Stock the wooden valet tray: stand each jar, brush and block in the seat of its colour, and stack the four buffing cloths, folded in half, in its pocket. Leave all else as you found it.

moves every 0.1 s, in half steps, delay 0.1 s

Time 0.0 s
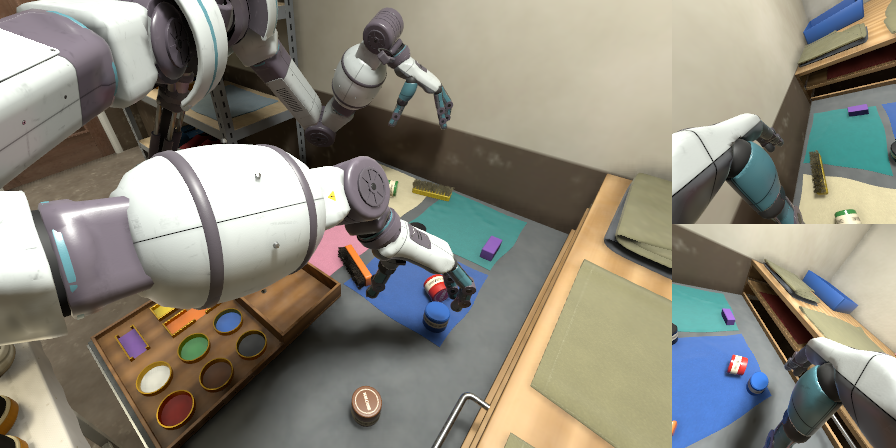C540 R529615343500600500599500490119t521486652i530630654m506630655e417527275 L554593478499600500400499509119t521514652i530370654m506370654e483623542

hold
R501500502 L500500503
R506500505 L502500506e501496512 B499500498
R511500509500498500500 L502500510500498500500e498494514 B498499496
R516500513 L504500517 B497498493
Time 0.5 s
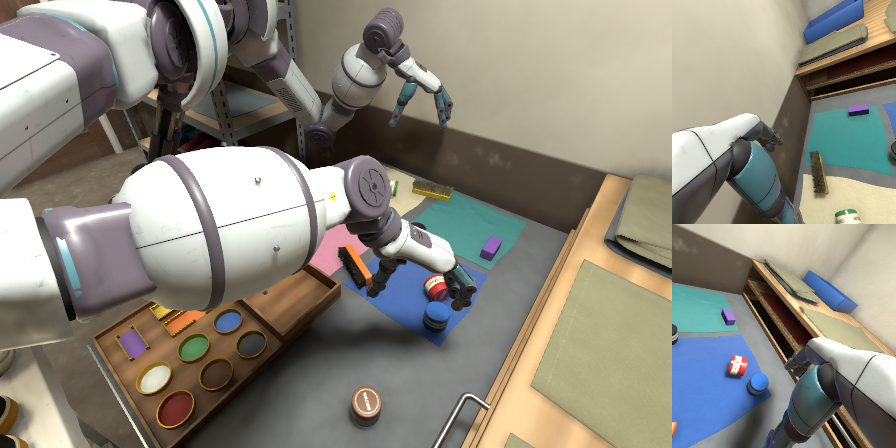C540 R530615343500600501599500490119t521486652i530630654m506630655e416529275 L554593478499600500400499510119t521514652i530370654m506370654e483623542

R520500515500496500500 L505498521500496500500 B496497491
R525502522500496500500 L506500525500496500500 B495497489
R531500527500494500500 L506500530500494500500 B494497488
R536500534500494500500 L508500536500494500500 B493497486
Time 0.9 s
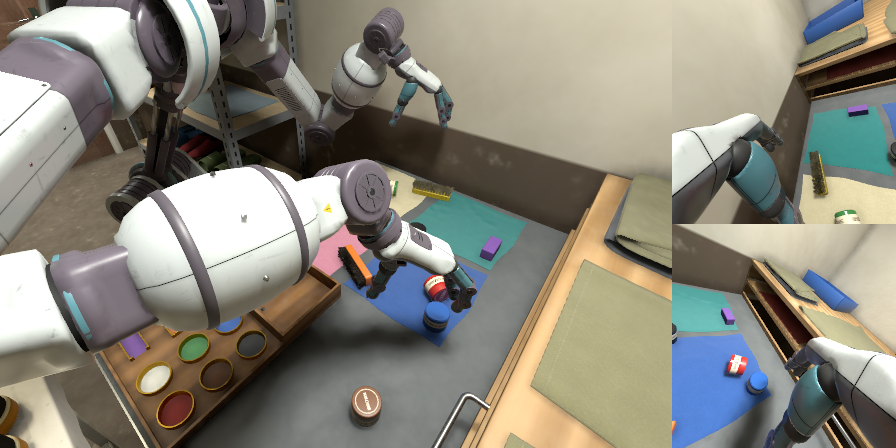C540 R530615343500600501599500490119t521486652i530630654m506630655e411545276 L554593477499600500400499510119t521514652i530370654m506370654e483622542

R540500536500494500500 L510500542500492500500 B492496484
R544500538500494500500 L510500546500492500500 B491496482
R547500540499492498500 L509500548500492500500 B490495480
R551500545499492498500 L511500551500492500500 B490495479
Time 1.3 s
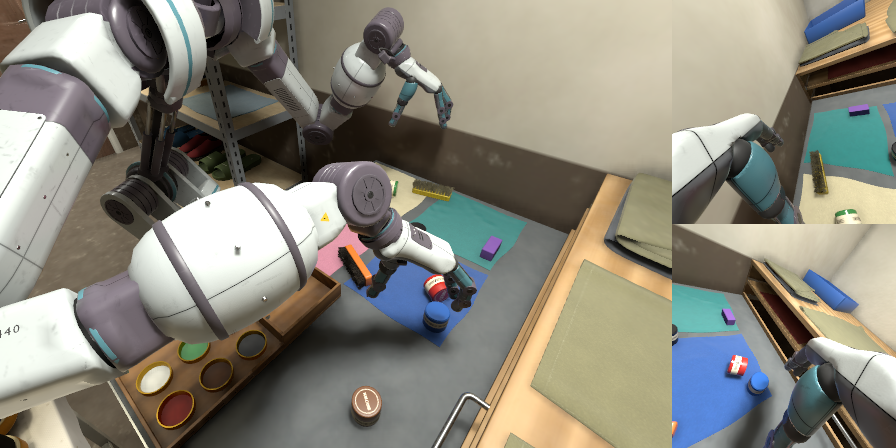C540 R530615343500600501599500490119t521486652i530630654m506630655e408565279 L554593478499600500400499509119t521514652i530370654m506370654e481621542

R553500548500492500500 L513500557502492499500 B489494477
R557500550500490500500 L514502559502490499500 B489494477
R560500551500490500500 L512500560500490500500 B488494476
R561500552499490498500 L514498561500490500500 B488494475
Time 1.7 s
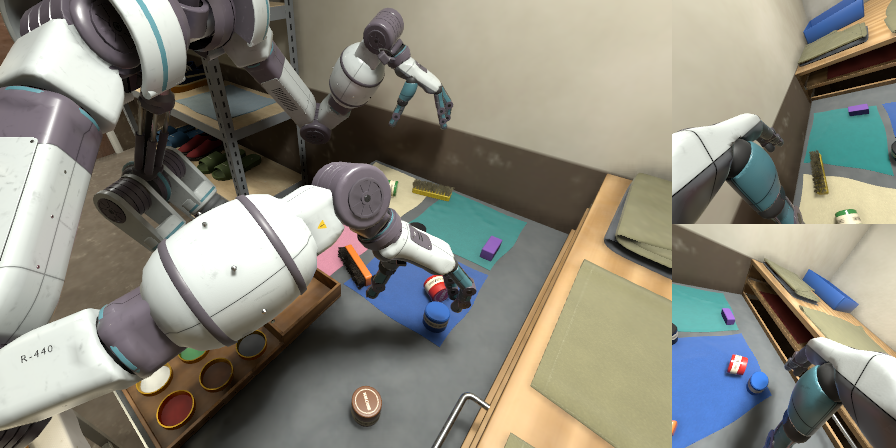C540 R530615343500600501600500490119t521486652i530630654m506630655e406580284 L554593478499600500400499509119t521514652i530370654m506370654e479620542

R562500554499490498500 L515500563500490500500 B488494474
R562500557500490500500 L513500564500490500500 B488494474
R563500556500490500500 L513500564500490500500 B487494474
R563500556500490500500 L513502564500490500500 B487494474
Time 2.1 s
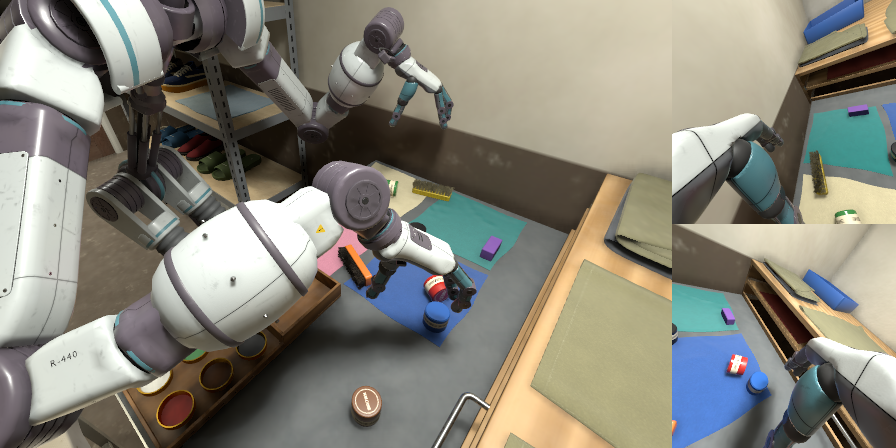C540 R530615343500600501599500490119t521486652i530630654m506630655e406590290 L554593478499600500400499510119t521514652i530370654m506370654e476619541

R561500555499490498500 L513500564502488499500 B487494474
R559500554499490498500 L515500563502488499500 B488494474
R561502552500490500500 L515500560500490500500 B488494475
R560500551500490500500e570512527 L514500559500492500500 B489494476
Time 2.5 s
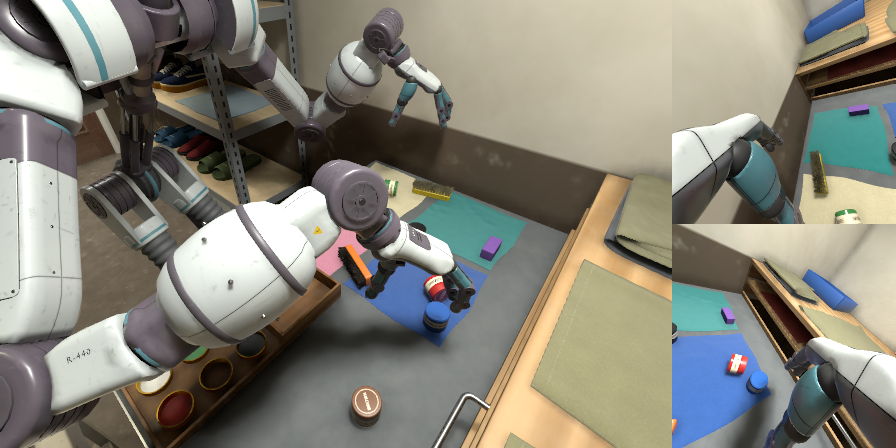C540 R529615343500600500599500490119t521486652i530630654m506630655e405596295 L554593478499600500400499509119t521514652i530370654m506370654e474618540

R559500549500490500500e566508525 L513500557500492500500 B489494477
R552500547500492497500 L512500555500490500500 B489494478
R549500546502492499500 L511502551500490500500 B490495479
R546500541500492500500 L509500548502492499500 B491495480
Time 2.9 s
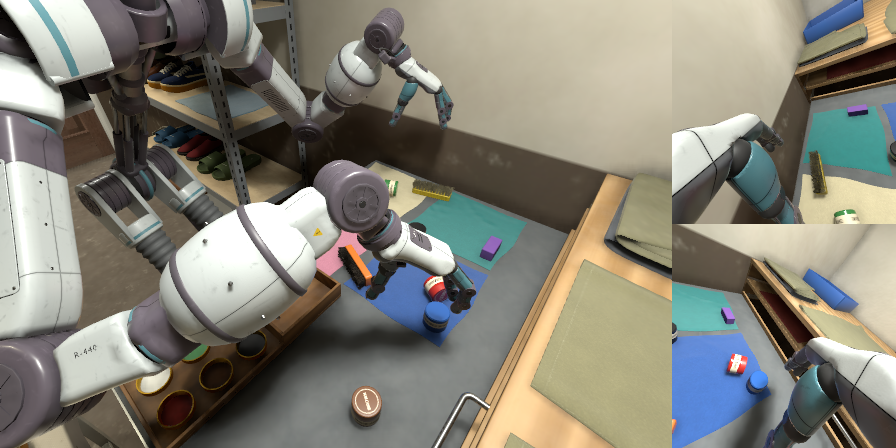C540 R529615343500600501599500490119t521486652i530630654m506630655e405598298 L554593477499600500400499509119t521514652i530370654m506370654e471617539

R544500538500492500500 L511500544502494499500 B491496482
R540502533499494498500 L510502539500494500500 B492496484
R535500529499496498500 L508500536500494500500 B493497486
R530498525500496500500 L506500530500494500500 B494497487
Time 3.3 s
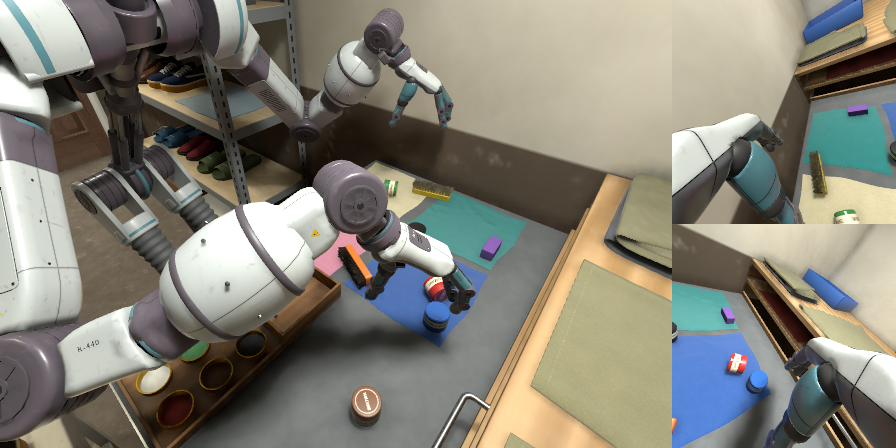C540 R529615343500600500599500490119t521486652i530630654m506630655e403599302 L554593477499600500400499510119t521514652i530370654m506370654e469617538

R527500521500496500500 L507502524 B495497489
R520500515500496500500 L507500520500496500500 B496498491
R514500512 L503498515 B497499494
R509500509 L501500509 B498499496
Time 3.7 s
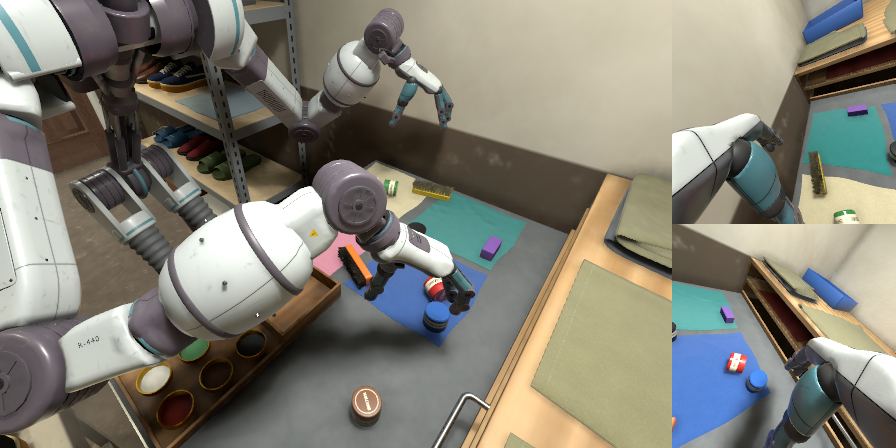C540 R529615342500600500599500490119t521486652i530630654m506630655e402599304 L554593477499600500400499510119t521514652i530370654m506370654e468616537

R506500505
L501500502
hold
hold
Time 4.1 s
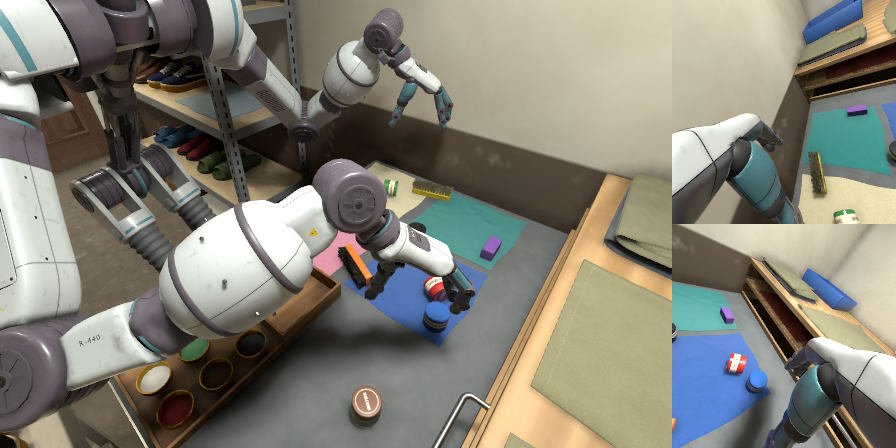C540 R529615342500600500599500489119t521486652i530630654m506630655e402600304 L554593477499600500401499510119t521514652i530370654m506370654e468616536

L500500500
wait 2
L502496496e504492509
L505488489500502497500e512480521
L511476478498506494500e525468529
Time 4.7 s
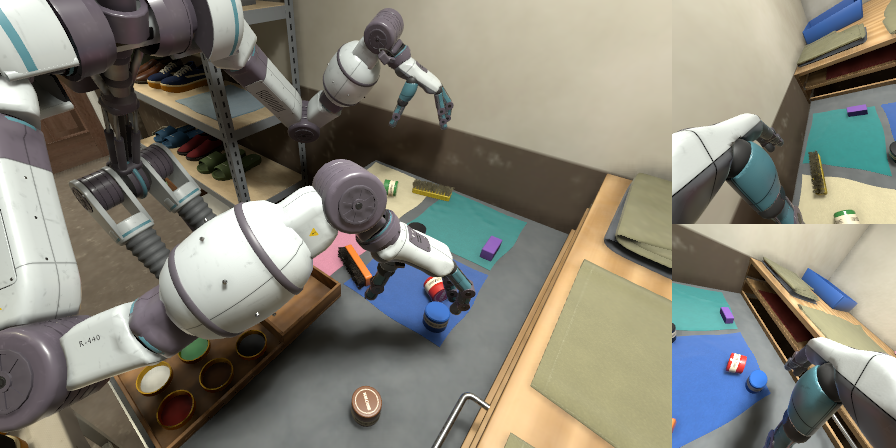C540 R529615342500600500599500489119t521486652i530630654m506630655e402600304 L554593477499600500401499510119t521514652i530370654m506370654e468616537

L515466465499510491500e533470516
L520454455498512490500
L524446444498514487500
L526440440497516485500
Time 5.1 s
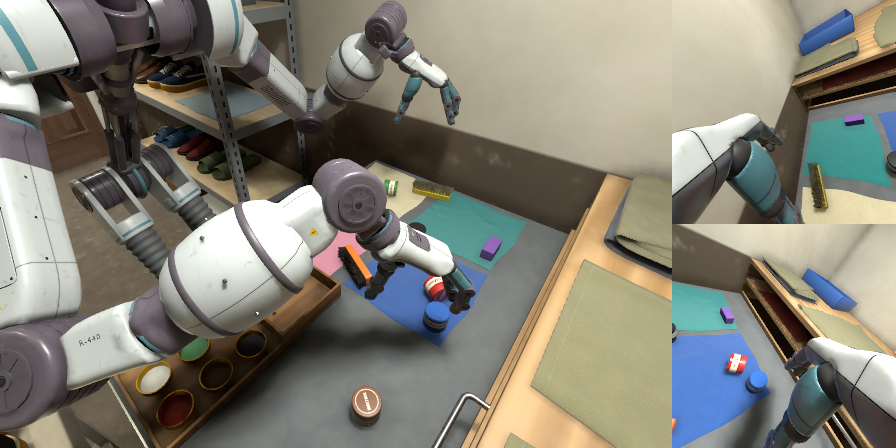C540 R529615342500600500599500489119t521486652i530630654m506630655e402599304 L557587470504600499401504516119t521514652i530370654m506370654e475610540

L526440443495516486500
L522448451496514488500
L519460460496510491500
L512472472497508492500
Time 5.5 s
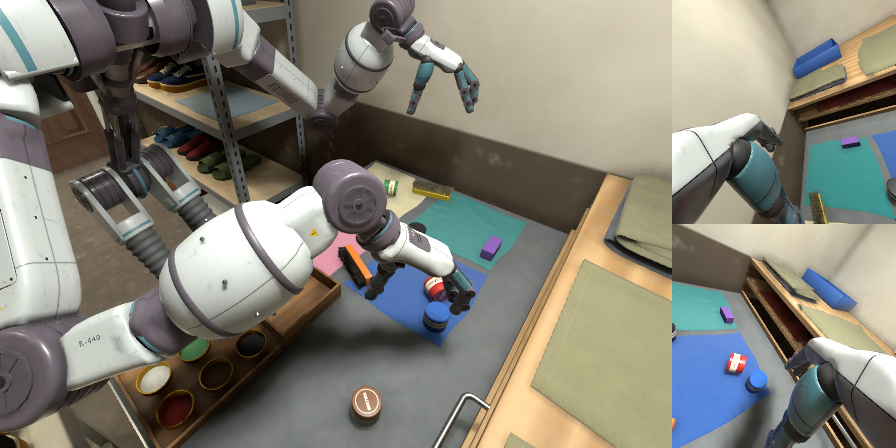C540 R529615342500600500599500489119t521486652i530630654m506630655e402599304 L563575459513599497404514526119t521514652i530370654m506370654e486605535

L509482484
L504492492
hold
hold
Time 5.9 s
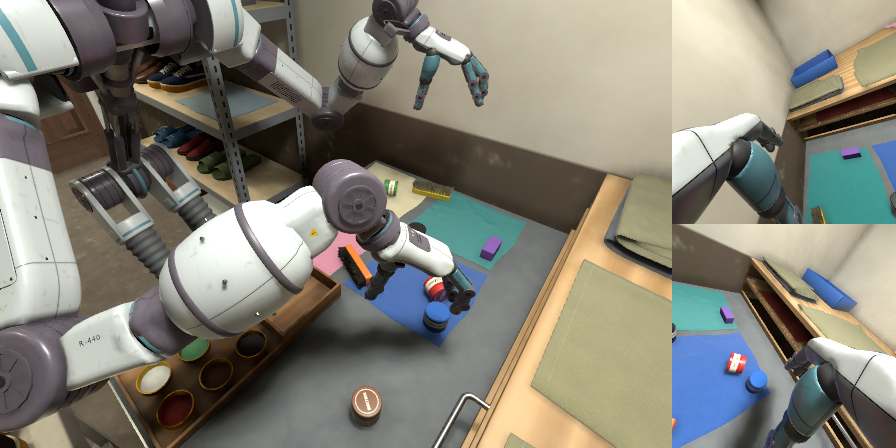C540 R529615342500600500599500489119t521486652i530630654m506630655e402599304 L565571455516599495406517529119t521514652i530370654m506370654e489604532

hold
R500498500 L500498500
R502488499e501500509 L500488500e501488504
R502470499499500498500e502492520 L500470500499500498500e500468510
R502450499e503476525 L500450500e499448513
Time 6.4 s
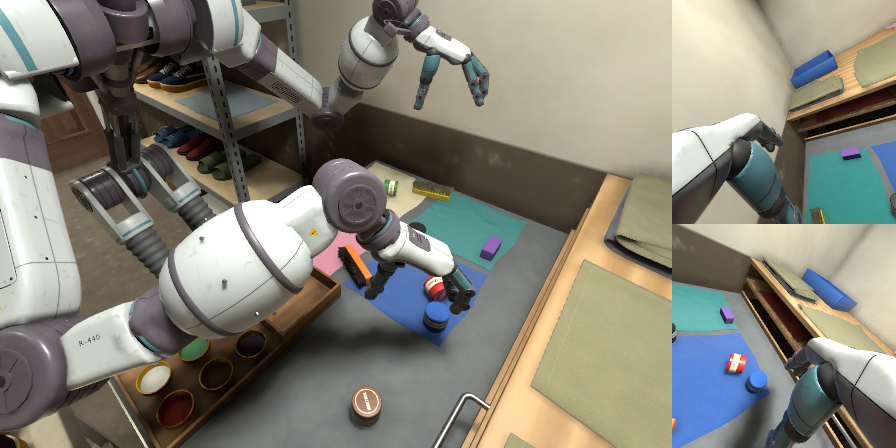C540 R529614342500600500599500489119t521486652i530630654m506630655e403599305 L565570455516599495406517529119t521514652i530370654m506370654e490603532

R501438502e503464525 L498438501499500498500e501436512
R502432499499500498500e505456521 L500434500e502432510
R500442500e499456520 L500444500e497440510
R500450500e497454517 L500450500500500500500e493444507
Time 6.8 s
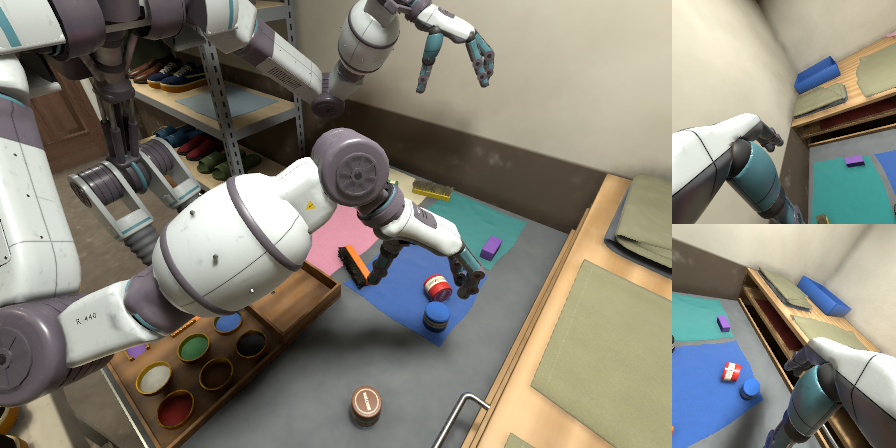C540 R530602342501600500599499489119t521486652i530630654m506630655e403593309 L565558455518598494406519529119t521514652i530370654m506370654e490591535

R500456500e495454518 L500454500e489448505
R500456500e494452519 L501454502e487446506
R498460501e492454523 L500460500e484446509
R497472502501500502500e487458526 L500472500e478450510
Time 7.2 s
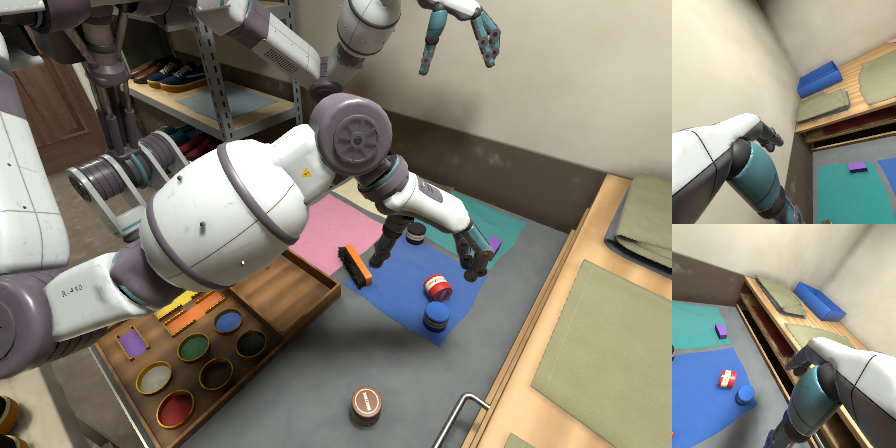C540 R530592342501600500599499489119t521486652i530630654m506630655e402584313 L565548455518598494406519529119t521514652i530370654m506370654e489580536

R497494502e486472529 L500492500501500502500e475464510
R497510502501500502500e490494521 L500508500e483484507
R497516502
hold
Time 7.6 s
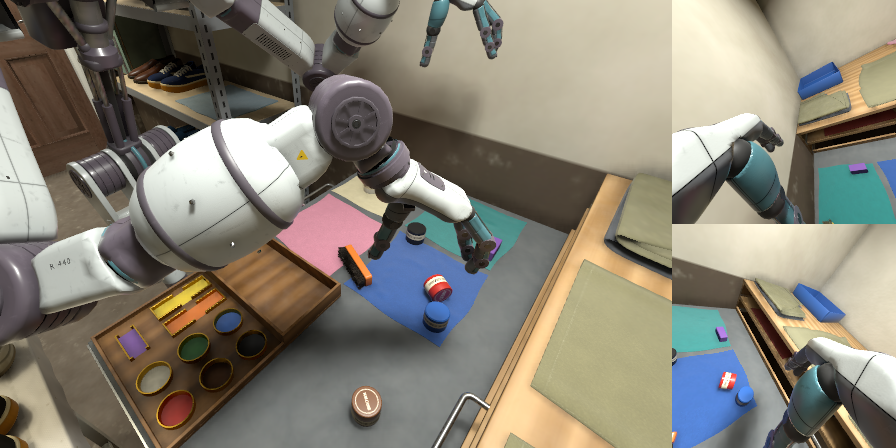C540 R529589342500600500599500489119t521486652i530630654m506630655e400578318 L565546455517598495406518529119t521514652i530370654m506370654e485572538

L502490499500500500500
R502492499500500500500
Rt500501500i500499500m500499500 L498498501
R497500495500502500500t500504501i500496501m500495500
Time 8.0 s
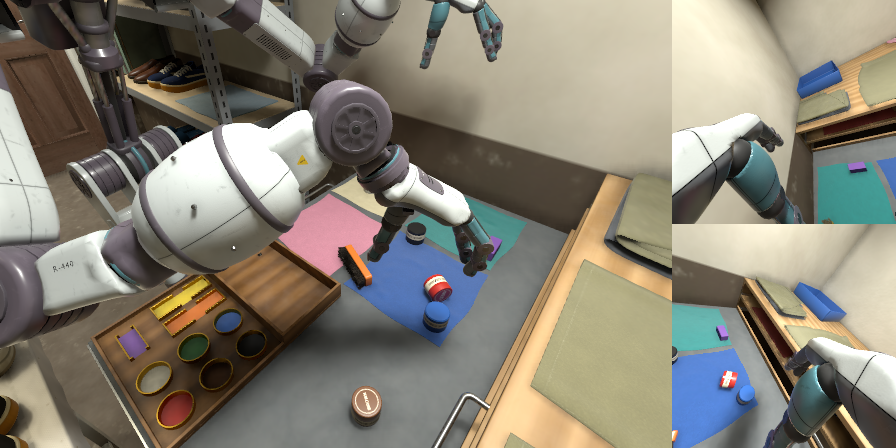C540 R529590342500600500599500489119t521486652i530630654m506630655e400579318 L565546455516599495406517529119t521514652i530370654m506370654e485572538

R491506487t500508501i500493501m500492500
R481516472500506500500t500510501i500490501m500490500
R472524456500508500500t500511500i500489500m500489500
R462534441500512500500t500510500i500490500m500489500
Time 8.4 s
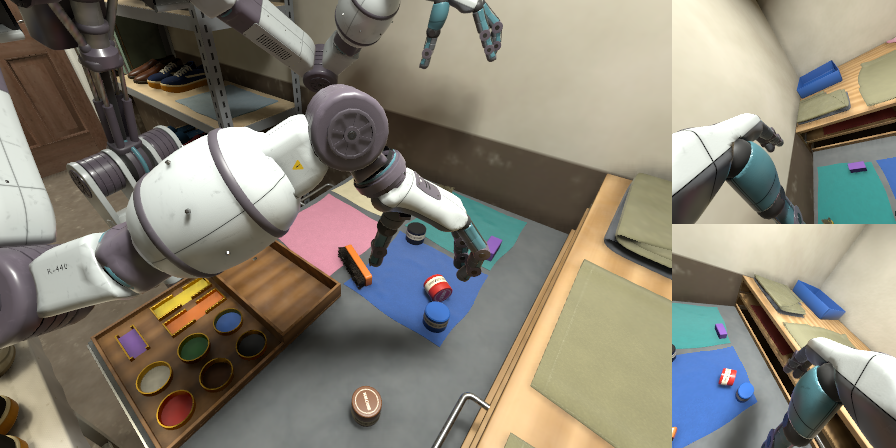C540 R527592340500600500599500488107t522494653i530621655m506622654e397579317 L565546455516599495406517529119t521514652i530370654m506370654e485572538

R456540430500514500500t500510500i500490500m500489500
R451546427498516501500t500505500i500496500m500495500
R451546427498516501500t500505500i500496500m500495500 L500500500
R454550430500514500500i500500499m500499500
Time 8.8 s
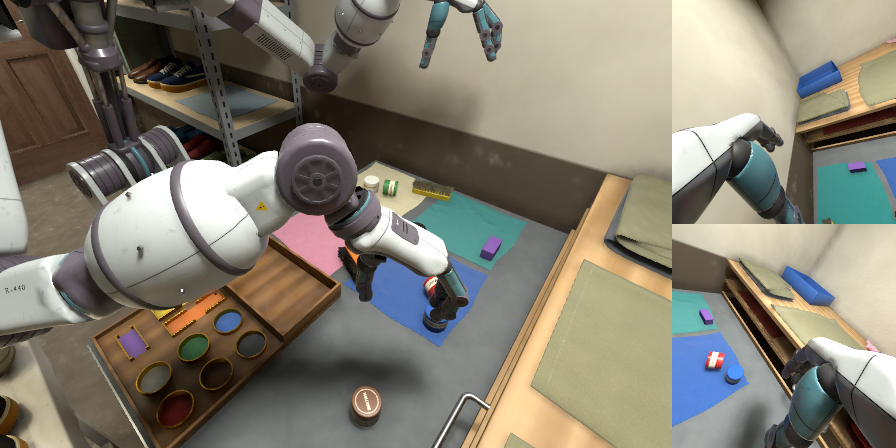C540 R519600327500600500598501478083t522506653i530609655m506610654e386581314 L565546455516599495406517529119t521514652i530370654m506370654e485572538

R457560435500514500500t500510500i500495500m500497500
R461570444499514498500t500501500i500499500
R469576456497514500500i500499500
R477576470498510501500
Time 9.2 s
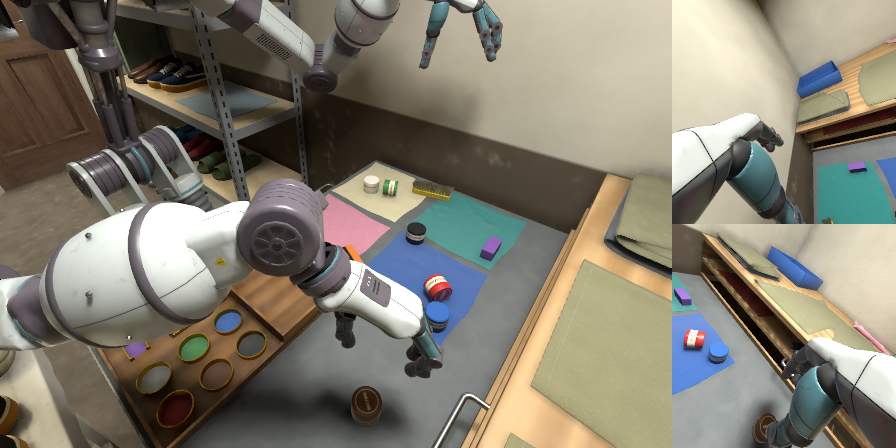C540 R510611314500600501595500469074t522513653i530606655m506607654e374583313 L565546455516599495406517529119t521514652i530370654m506370654e485572538

R485568481498508501500
R490550490500506500500
R494532495499504498500
R498512497
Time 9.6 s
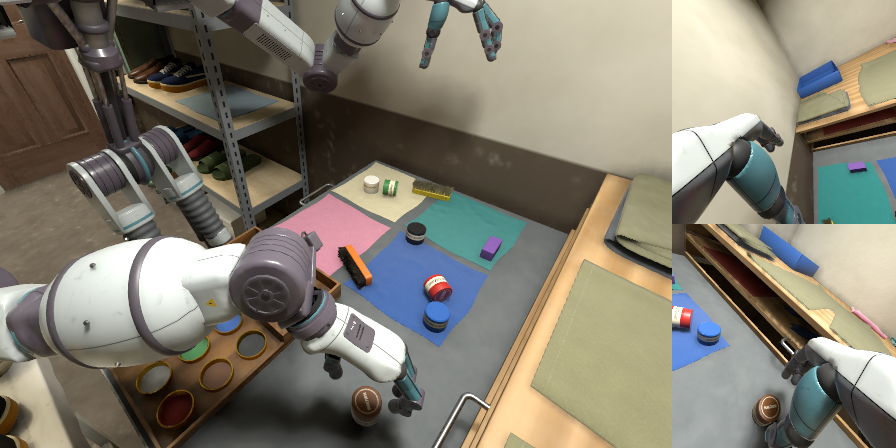C540 R506625309499600500593501463077t521509653i530607654m506607654e368587316 L565546455516599495406517529119t521514652i530370654m506370654e485572538

hold
R500500500
hold
hold
R503504500
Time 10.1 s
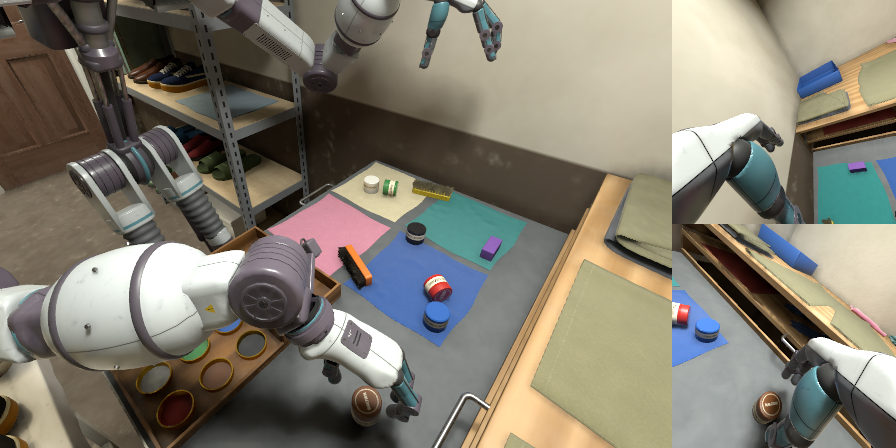C540 R506627309500600500593500462077t521509653i530607654m506607654e367587317 L565546455516599495406517529119t521514652i530370654m506370654e485572538

R504508502
R506518505
R507526507
R506538505
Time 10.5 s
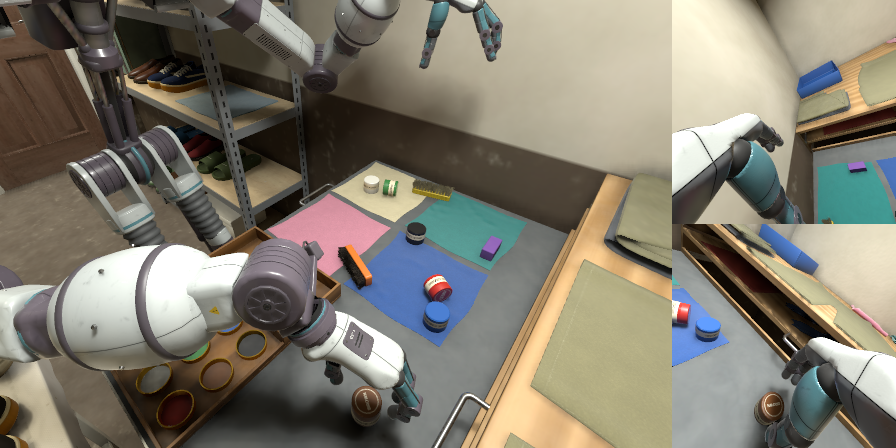C540 R507629309500600500593500462077t521509653i530607654m506607654e368588317 L565546455516599495406517529119t521514652i530370654m506370654e485572538

R504544502e500506510
R501544502e497504507
R500536500
R500526500
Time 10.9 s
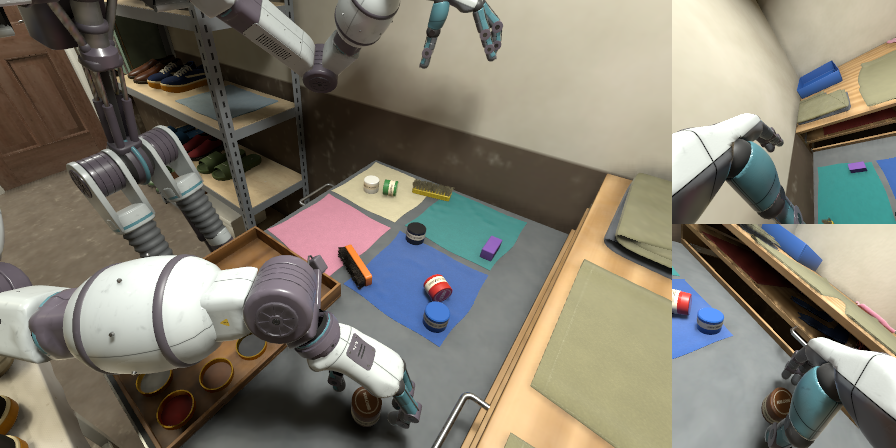C540 R508637310500600500593500462077t521509653i530607654m506607654e368589319 L565546455516599495406517529119t521514652i530370654m506370654e485572538

R500514500
hold
hold
R500500500
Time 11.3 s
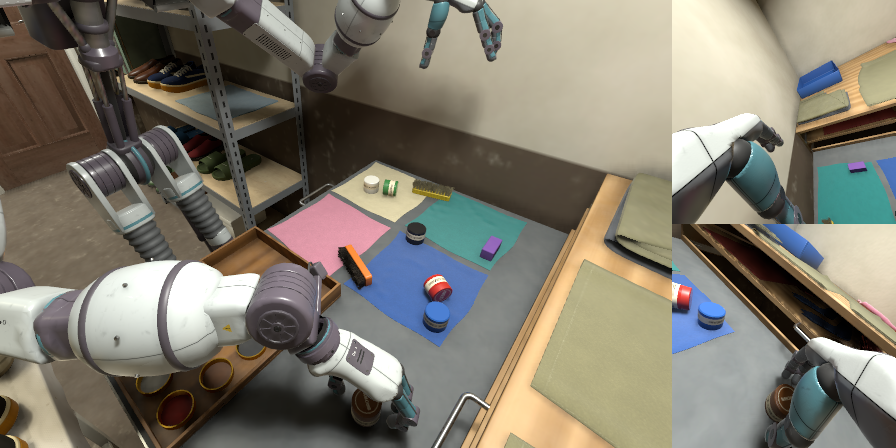C540 R508640310500600500593500462077t521509653i530607654m506607654e368590320 L565546455516599495406517529119t521514652i530370654m506370654e485572538

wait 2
Rt500504500i500496500m500497500
Rt500505500i500494500m500495500
Rt500505500m500495500
Rt500505500i500495500m500495500
Rt500504500i500495500m500495500
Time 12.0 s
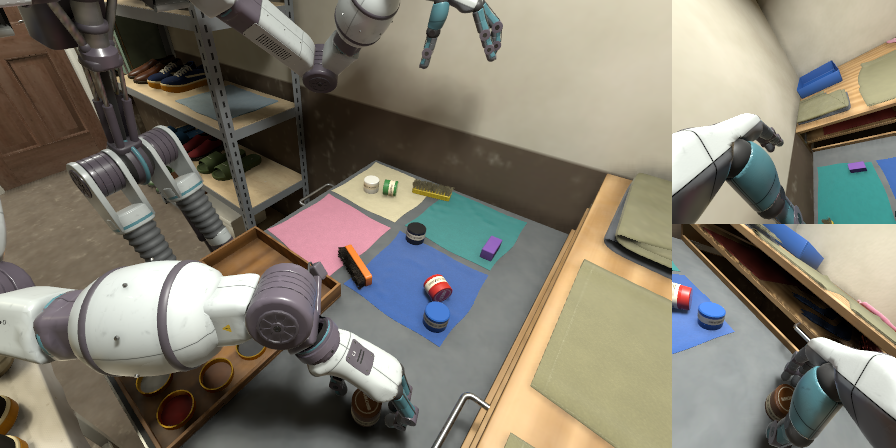C540 R508640310500600500593500462068t522513653i530602654m506602655e368590320 L565546455516599495406517529119t521514652i530370654m506370654e485572538

Rt500504500i500495500m500495500
Rt500504500i500495500m500495500
Rt500504500i500495500m500495500
Rt500504500i500495500m500495500
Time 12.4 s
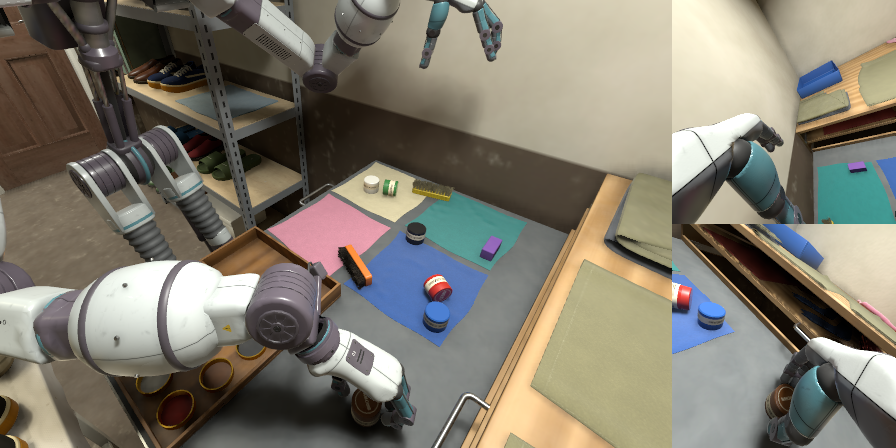C540 R508640310500600500593500462058t522518653i530596654m506596655e368590320 L565546455516599495406517529119t521514652i530370654m506370654e485572538

Rt500504500i500495500m500495500
Rt500504500i500495500m500495500
Rt500504500i500496500m500499500
Rt499504500i500495500m500501500
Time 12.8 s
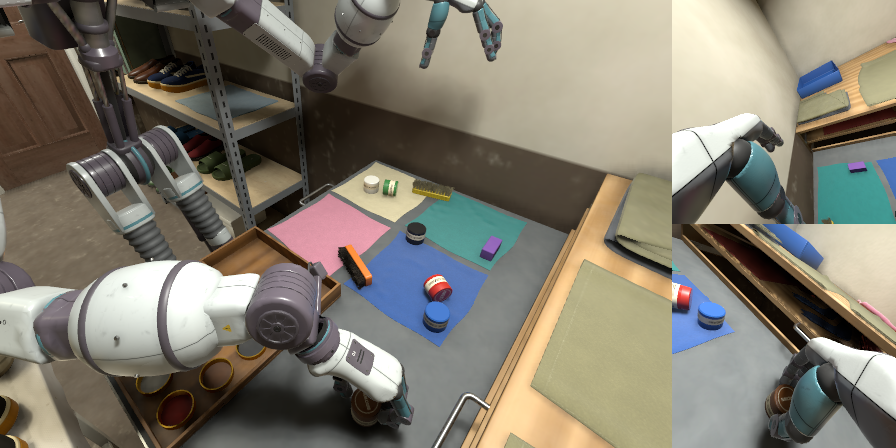C540 R508640310500600500593500462047t522523653i530590654m506591655e368590320 L565546455516599495406517529119t521514652i530370654m506370654e485572538

Rt499500500i501500500m500499500
Rt500506499i500496499m500497499
Rt501513498i500492498m500494499
Rt501518496i499489497m500493498
hold
